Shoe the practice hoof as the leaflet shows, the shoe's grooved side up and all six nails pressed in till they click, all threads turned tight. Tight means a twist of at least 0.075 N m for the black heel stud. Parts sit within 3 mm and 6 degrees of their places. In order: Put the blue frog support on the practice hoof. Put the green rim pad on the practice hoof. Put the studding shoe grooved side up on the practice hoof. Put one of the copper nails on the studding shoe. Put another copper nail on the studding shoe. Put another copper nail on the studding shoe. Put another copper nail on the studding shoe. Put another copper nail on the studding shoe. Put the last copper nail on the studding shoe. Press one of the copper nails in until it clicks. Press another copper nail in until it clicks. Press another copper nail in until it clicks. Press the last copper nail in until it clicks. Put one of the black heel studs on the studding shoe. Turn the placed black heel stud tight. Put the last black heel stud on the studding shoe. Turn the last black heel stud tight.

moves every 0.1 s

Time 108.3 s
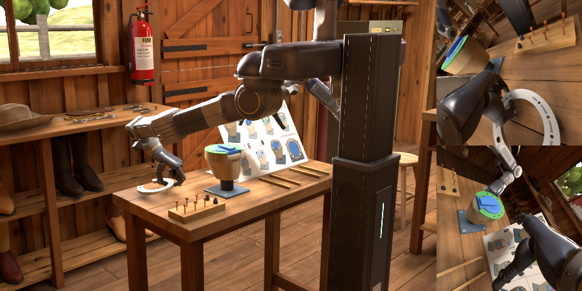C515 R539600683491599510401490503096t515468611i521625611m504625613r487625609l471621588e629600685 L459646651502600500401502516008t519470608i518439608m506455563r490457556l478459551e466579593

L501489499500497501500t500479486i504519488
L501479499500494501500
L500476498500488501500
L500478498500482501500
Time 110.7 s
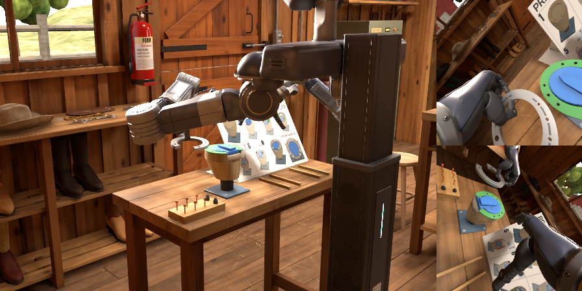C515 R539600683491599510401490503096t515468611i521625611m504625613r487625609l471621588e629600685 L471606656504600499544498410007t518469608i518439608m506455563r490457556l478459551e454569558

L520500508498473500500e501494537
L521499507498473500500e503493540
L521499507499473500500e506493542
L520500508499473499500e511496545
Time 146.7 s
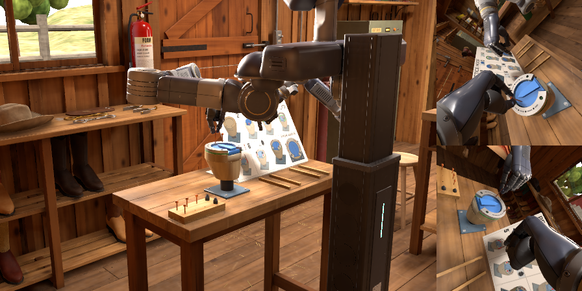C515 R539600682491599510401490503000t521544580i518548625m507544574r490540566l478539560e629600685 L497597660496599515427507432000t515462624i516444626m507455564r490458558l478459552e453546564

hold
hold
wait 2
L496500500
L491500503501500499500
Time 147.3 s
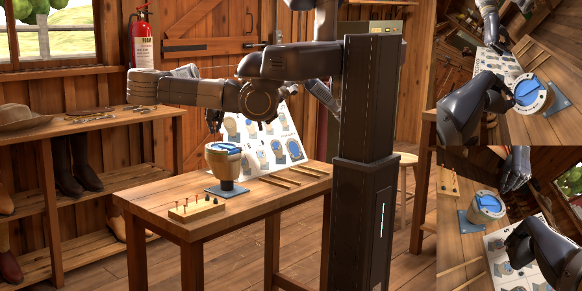C515 R539600683491599510401490503000t521544580i518548625m507544574r490540566l478539560e629600685 L496597661496599515427507433000t515462624i516444626m507455564r490458558l478459552e453546564

L489500504
L489500504
L491500503
L493500503501500499500
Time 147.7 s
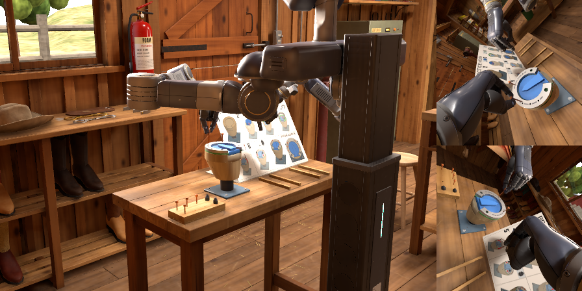C515 R539600683491599510401490503000t521544580i518548625m507544574r490540566l478539560e629600685 L491597663497599516427508433000t515462624i516444626m507455564r490458558l478459552e453549564

L496501501
L498502499500500500500e500498500
L500503499
L501504499t502493498
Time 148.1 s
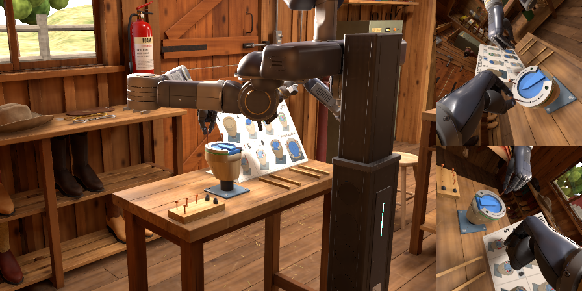C515 R539600683491599510401490503000t521544580i518548625m507544574r490540566l478539560e629600685 L490598663498599516427509433000t515462624i516444626m507455564r490458558l478459552e453549564

L501506499
L501507499
L500508499
L500508500
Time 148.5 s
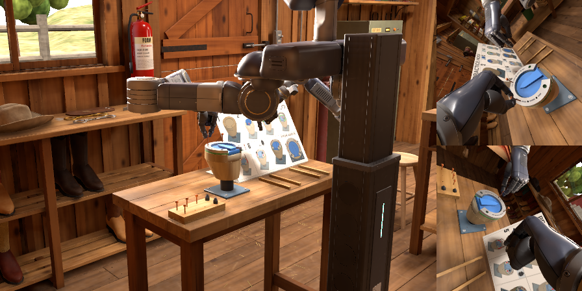C515 R539600683491599510401490503000t521544580i518548625m507544574r490540566l478539560e629600685 L490602663498599516427509433000t516462624i516444626m507455564r490458558l478459552e453551564

L500506500
L500503499
hold
hold
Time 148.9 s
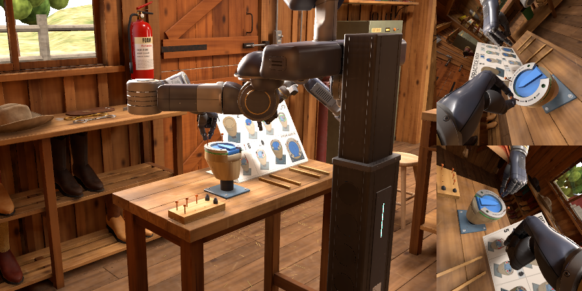C515 R539600683491599510401490503000t521544580i518548625m507544574r490540566l478539560e629600685 L490603663498599516427509433000t515463625i516444626m507455564r490458558l478459552e453553565

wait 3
Lt500496499i500504499
Lt500499500i500501500
Lt500502500i500499500
L501500499t500503500i500497500
Lt500504500i499496500
Lt500507500i499492500m500500502r500500502l500500502
Lm500502504r500501504l501502503
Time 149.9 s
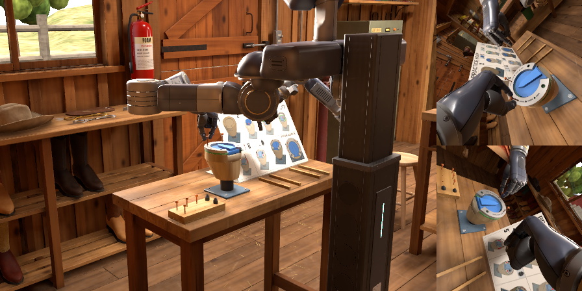C515 R539600683491599510401490503000t521544580i518548625m507544574r490540566l478539560e629600685 L490603663497599516427509433005t515467625i515439626m507455564r490458558l478459553e453553565

Li500495499m500501503l500501502
Lm500502505r500500504l501502503
Lr500499503l501502503
Lm499501504r500500502
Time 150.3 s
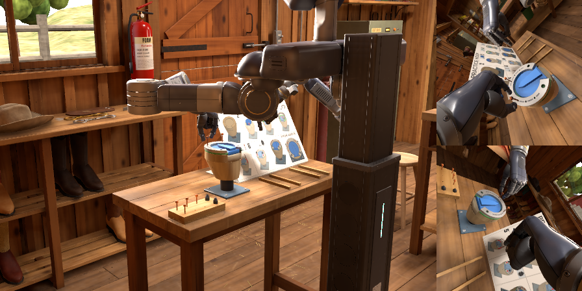C515 R539600683491599510401490503000t521544580i518548625m507544574r490540566l478539560e629600685 L490603663498599516427509433010t515471625i515435625m507458570r490459563l479461557e453553565

Lr500500502l500500502
Lm500500502
Lm500499502r500501502
L500494496l500500501
L499484491l500500501
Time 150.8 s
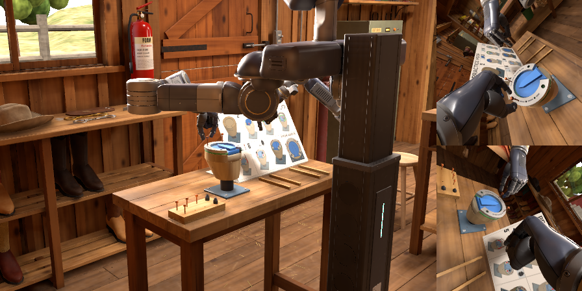C515 R539600683491599510401490503000t521544580i518548625m507544574r490540566l478539560e629600685 L490601662498599516427509433011t515471625i515434625m506457573r490460566l479461559e453552564

L495484476m500499501e499493477
L489495455e500499455
L486504441e505505442
Re499501503 L485506435499500500500e511509436
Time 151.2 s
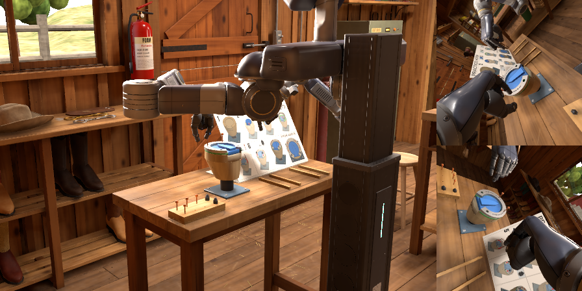C515 R539600682491599510401490503000t521544580i518548625m507544574r490540566l478539560e629600685 L485600642497599516427509433011t515471625i515434625m506456574r490460566l478461560e454551546

L485506435e518511435
L486506436e525510435
L486509435e532512440
L486511436499501501500e538514443
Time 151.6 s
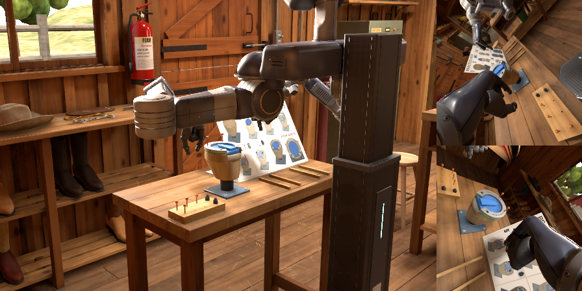C515 R539600682491599510401490503000t521544580i518548625m507544574r490540566l478539560e629600685 L479603613497599516427509432011t515471625i515434625m506456574r490460566l478461560e466556517

L486520440e540515452
L488533447e539518462
L491545462e529523478
L495555481e515525493
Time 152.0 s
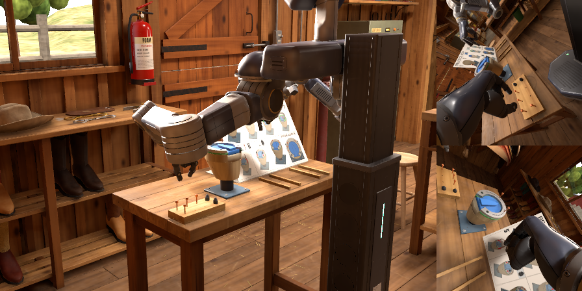C515 R539600682491599510401490503000t521544580i518548625m507544574r490540566l478539560e629600685 L475620593496599516426508433011t515471625i515434625m506456574r490460566l478461560e483565500

L499553494498500501500e506524501
L501541499e502518504
L501528500e501512503
L501520499e501509502
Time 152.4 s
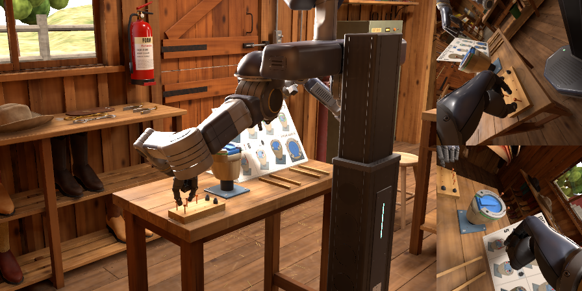C515 R539600683491599510401490503000t521544580i518548625m507544574r490540566l478539560e629600685 L475637592496599514426507433011t515471625i515434625m506456574r490460566l478461560e485574501

L501512499e500506502
L501504500e500502500
L501500500e499499500
hold
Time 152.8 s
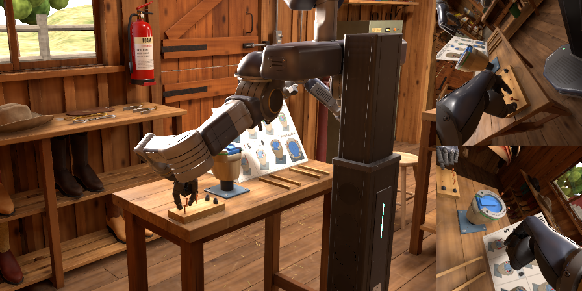C515 R539600682491599510401490503000t521544580i518548625m507544574r490540566l478539560e629600685 L475639592496599514426506433011t515471625i515434625m506456574r490460566l478461560e485575501

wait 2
Lt500494500i500504500
hold
Lt500494500i500504500
Lt500495500i500504500
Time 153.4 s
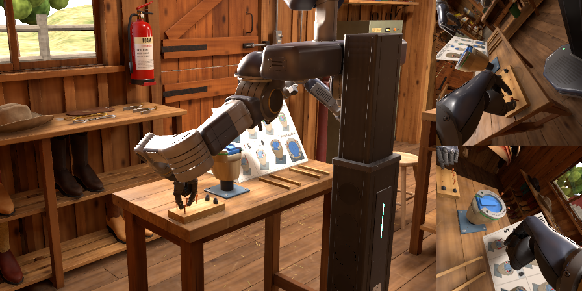C515 R539600682491599510401490503000t521544580i518548625m507544574r490540566l478539560e629600685 L475639592496599514426506433004t515466625i516438625m506456574r490460566l478461560e485575501

Lt500495500i500504500
Lt500495500i501504500
Lt500499499i501505500
Lt500500499
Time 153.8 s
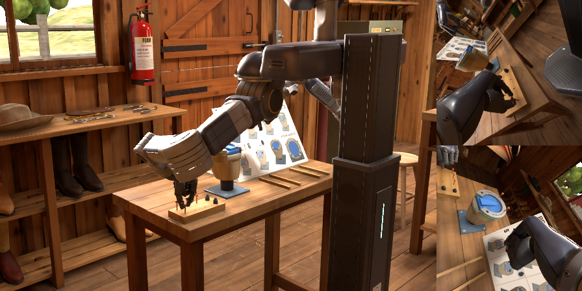C515 R539600682491599510401490503000t521544580i518548625m507544574r490540566l478539560e629600685 L475639592496599514426506433000t515463625i516442626m506456574r490460566l478461560e485575501

Lt500496499i500501500
Lt500491498i500504498m500500499r500500499l500499499
Lt501488497i501506497m500500497r500500497l501500497
Lt501490497
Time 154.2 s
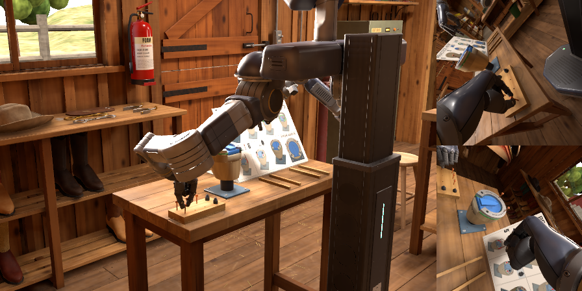C515 R539600682491599510401490503000t521544580i518548625m507544574r490540566l478539560e629600685 L475639592496599514426506433000t515462625i516443625m506456573r490460565l479461558e485575501

Lm500500497r500500497l501499497
Lm500500497r500500497l501500497
Lm500500497
Lm500500497r500500497l500500498
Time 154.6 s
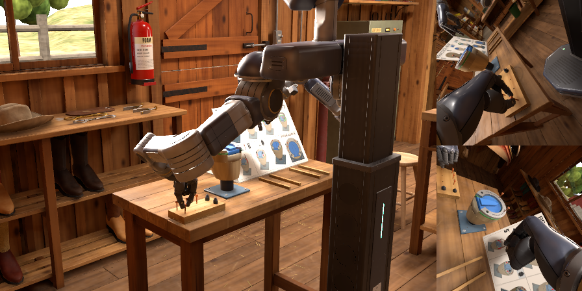C515 R539600682491599510401490503000t521544580i518548625m507544574r490540566l478539560e629600685 L475639592496599514426506433000t515461625i516443625m506456569r491460561l479461555e485575501

hold
Lm500500497r499499498l500499499
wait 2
Lm500499498r500499499l500499499
hold
L501493500
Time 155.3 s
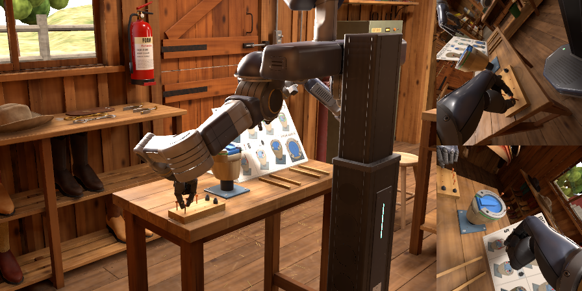C515 R539600682491599510401490503000t521544580i518548625m507544574r490540566l478539560e629600685 L475639592496599514426506433000t515461625i516443625m507455565r490459558l479459553e485575501

L501482500
L501468500
L501456499e497479496
L501449500e496474495
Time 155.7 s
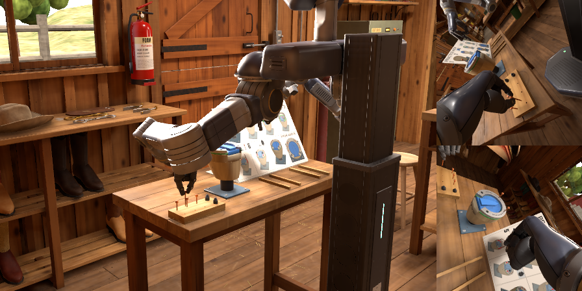C515 R539600682491599510401490503000t521544580i518548625m507544574r490540566l478539560e629600685 L475626592495599514426506433000t515461624i516442625m507455564r490459558l479459552e484569500

L502443501e494472499
L506444510e488472505
L513451525e478474516
L520463539e469478527
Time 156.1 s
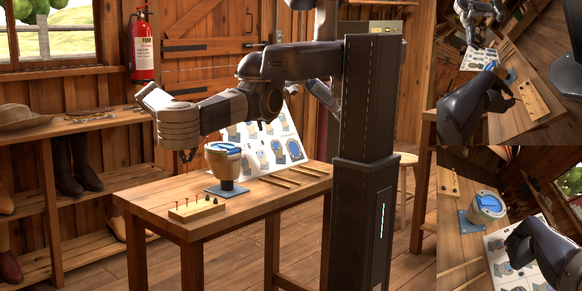C515 R539600682491599510401490503000t521544580i518548625m507544574r490540566l478539560e629600685 L477602598495599514426506433000t515461624i516442625m507455564r490459558l479459552e479557502

L525477548e465480536
L528488553e464482545
L529494555e465485553
L529498554t502492498r500499499e470486557
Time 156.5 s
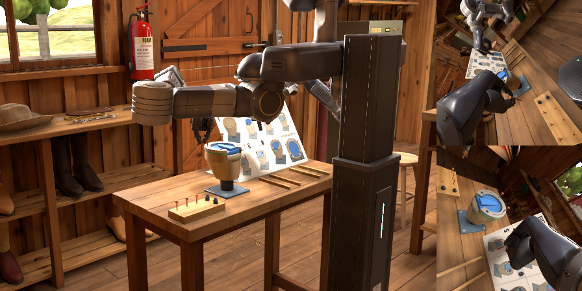C515 R539600683491599510401490503000t521544580i518548625m507544574r490540566l478539560e629600685 L488595621496599513426506433000t515461624i516442625m507455564r490459558l479459552e462548522

L529499554e476484561
L529499554e483486565
L528499555e490486567
L527499553e496490563
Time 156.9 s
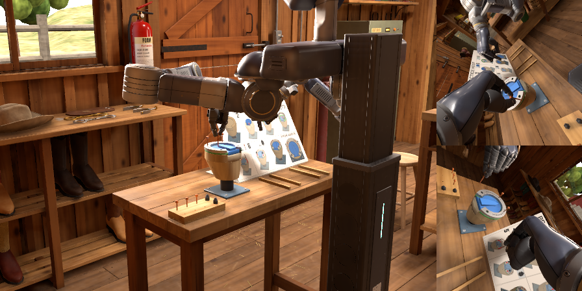C515 R539600683491599510401490503000t521544580i518548625m507544574r490540566l478539560e629600685 L500595645496599513426506433000t516460625i516442625m507455564r490458557l479459552e454541551

L526499550e502493560
L521501540e505496548
L513506525e504501529
L505507511e501504512
